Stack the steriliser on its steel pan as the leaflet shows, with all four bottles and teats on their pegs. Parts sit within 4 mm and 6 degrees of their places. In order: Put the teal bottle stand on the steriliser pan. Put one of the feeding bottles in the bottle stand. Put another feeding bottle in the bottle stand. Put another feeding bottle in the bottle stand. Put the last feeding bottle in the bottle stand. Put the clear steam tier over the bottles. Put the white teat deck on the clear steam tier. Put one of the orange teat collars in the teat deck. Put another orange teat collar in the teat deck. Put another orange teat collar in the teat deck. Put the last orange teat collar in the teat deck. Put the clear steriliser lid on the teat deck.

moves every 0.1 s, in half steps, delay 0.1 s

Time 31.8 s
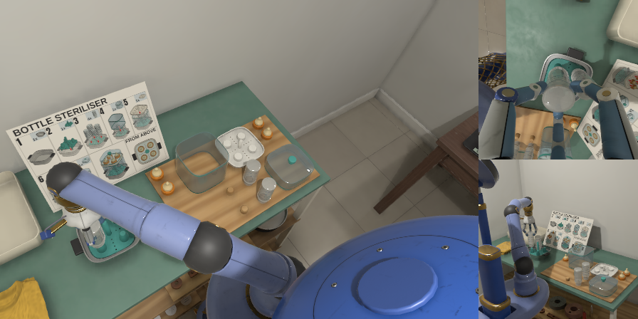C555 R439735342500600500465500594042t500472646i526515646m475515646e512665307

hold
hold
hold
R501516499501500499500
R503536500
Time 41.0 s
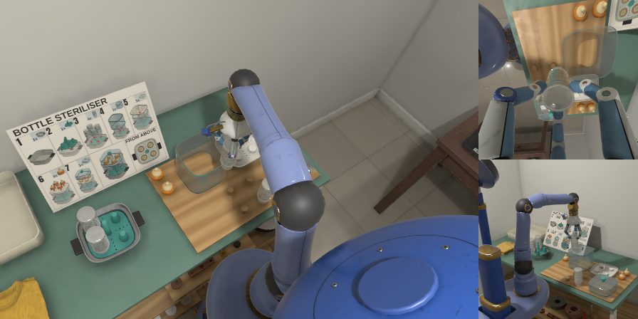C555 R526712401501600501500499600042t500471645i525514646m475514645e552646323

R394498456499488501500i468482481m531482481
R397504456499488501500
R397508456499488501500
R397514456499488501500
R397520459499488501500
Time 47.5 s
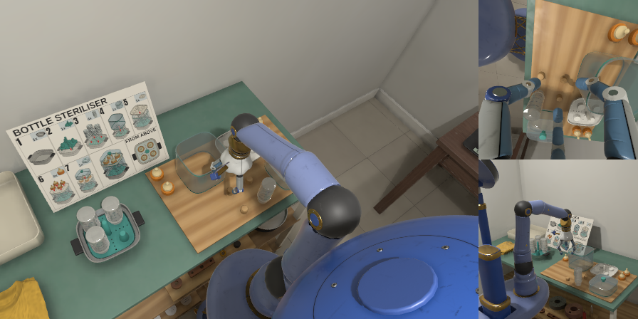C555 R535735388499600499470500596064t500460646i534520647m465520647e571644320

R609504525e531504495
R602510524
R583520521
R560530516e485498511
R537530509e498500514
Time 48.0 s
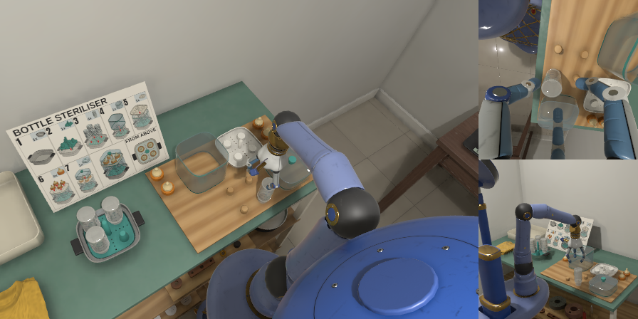C555 R561738394499600499470501595064t500460646i534520647m465520647e577645320

R519526506
R507520504
R501514501
hold
hold
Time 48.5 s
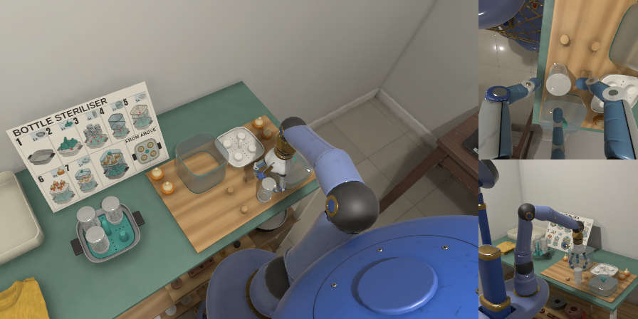C555 R566744395500600499470501596064t500460646i534520647m465520647e579645324

hold
hold
R499512501
R499524501
R500532500
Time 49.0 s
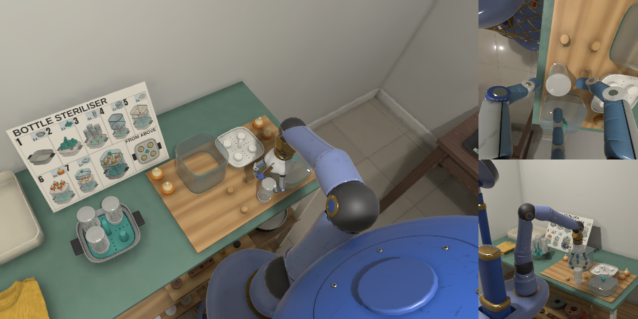C555 R566745395500600500470500596064t500460646i534520647m465520647e580645324

R500532500
R499528499
R500520500
R500512500
R500508500
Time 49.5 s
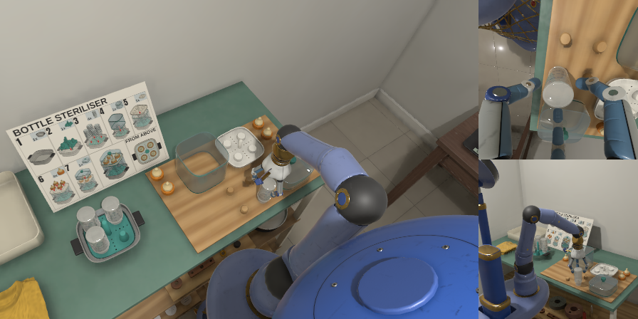C555 R566752395500600499470500596064t500460646i534520647m465520647e585647329

hold
hold
hold
Rt500505500i495497499m506497499
Rt500511500i490494499m510495499
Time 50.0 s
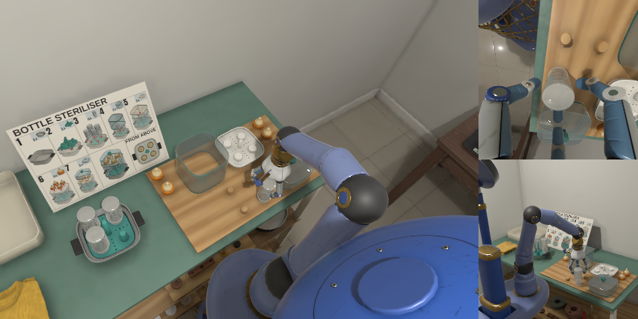C555 R566753395500600500470500596063t500461646i534520647m465520647e586647329

Rt500503500i498499499m502499499
Rt500508498i489493497m511494497
Rt500518493i477486490m523487490
Rt500528487i466480480m534480480
Rt500528487i466481479m533481480
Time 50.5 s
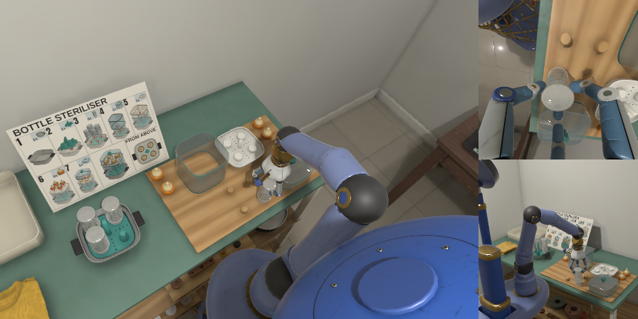C555 R566753395500600500470500596043t500470645i525514645m475514645e586647329

hold
R500490500i468481480
R500472500m533482480
R491454498
R478442491500502500500e450486460
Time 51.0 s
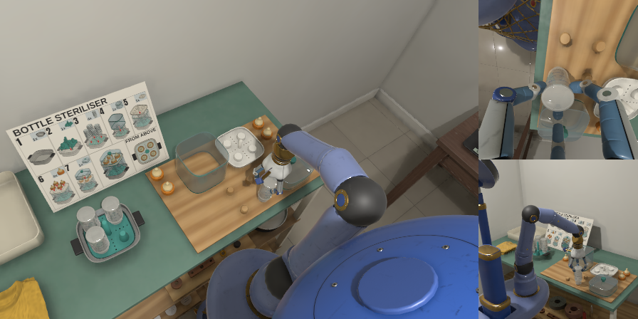C555 R566749395500600500470500596042t500471645i524514645m475514645e584647328

R452446481e471490461
R425460470500504500500e501496472
R404474463500504500500
R397484459500504500500
R393490458499506501500
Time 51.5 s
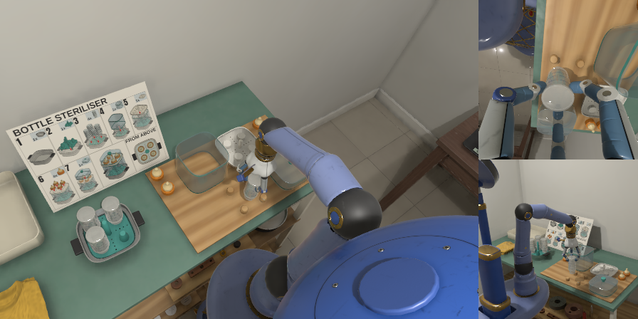C555 R549739389501600501473500596042t500471645i524514645m475514645e579645320

R393490458500506503500
R393490458500506503500
R393490458499506501500
R394490459499506501500
R394490459500506503500
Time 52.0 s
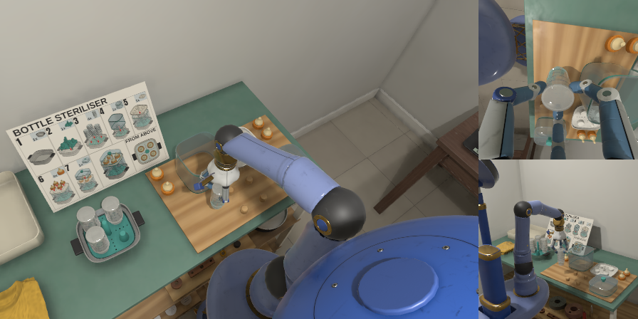C555 R524737379501600501478500598042t500471645i524514645m475514645e571644319

R391490457500506503500
R391490457499506501500
R390490458499506501500
R393490458500506503500
R393488458500506503500e428514481
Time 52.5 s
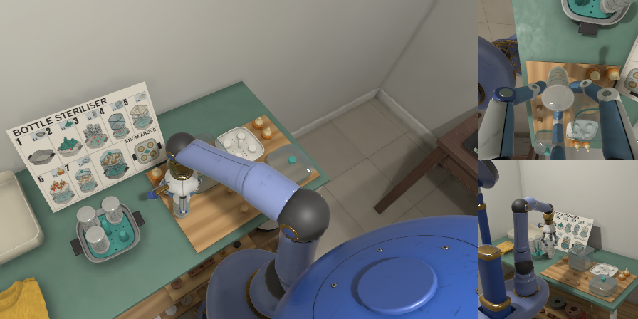C555 R493735367501600500484500599042t500471645i524514645m475514645e554645318

R393488458500506503500e422520479
R393490458499504501500
R394490459499504501500
R402494463500504503500
R416502468500504503500
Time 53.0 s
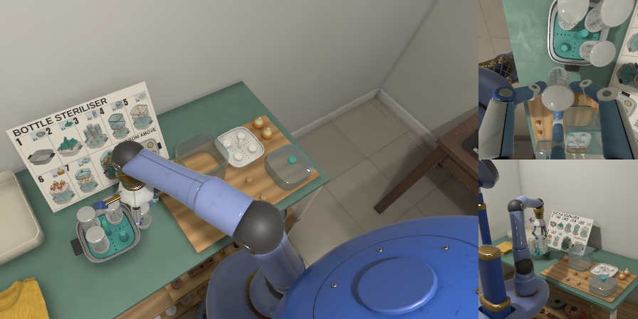C555 R469732357501600500488500599042t500471645i524514645m475514645e534651313

R441508476
R462514485
R480514493
R491512498
R497508500
